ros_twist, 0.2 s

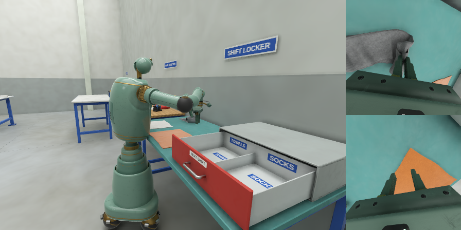R 430 -334 962, 0 0 -100, -73 -69 0, 40. L 662 127 889, 10 -41 -90, -13 -91 40, 8. Base. Camera -241 -1339 1265, 41 89 -21, 91 -42 1

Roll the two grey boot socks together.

right_twist: {linear: {x: 0.000, y: 0.000, z: 0.000}, angular: {x: 0.00, y: 0.00, z: 0.00}}
right_gripper: {position: 0.040}
left_twist: {linear: {x: 0.026, y: 0.097, z: -0.044}, angular: {x: -0.84, y: 0.08, z: 0.46}}
left_gripper: {position: 0.007}
cmd_vel: {linear: {x: 0.000, y: 0.000}, angular: {z: 0.00}}
